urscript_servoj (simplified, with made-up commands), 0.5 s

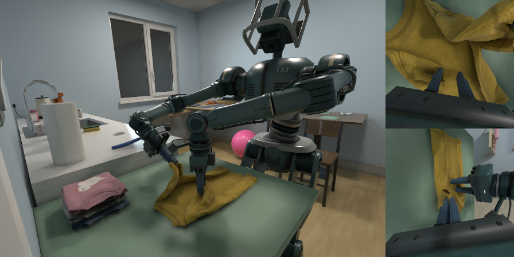R joints 69 38 -74 66 124 -75 7, 538 -126 926, -14 76 -63, -13 62 77, 3. L joints 85 5 -102 66 -89 76 7, 515 -15 867, 0 -1 -100, -81 -58 0, 34. Torso joints 398. Base. Camera 897 369 1182, -66 -71 -23, -72 69 -5
right: servoj([1.2005, 0.6547, -1.2884, 1.1550, 2.1612, -1.3032, 0.1144])
right: rq_move(248)
left: servoj([1.4903, 0.0808, -1.7835, 1.1528, -1.5525, 1.3332, 0.1289])
left: rq_move(176)
set_torso([0.398])
set_base([0.000, 0.000, 0.0000])

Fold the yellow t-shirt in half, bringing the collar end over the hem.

right: rq_move(243)
left: servoj([1.4752, 0.0773, -1.7904, 1.1415, -1.5613, 1.3196, 0.1242])
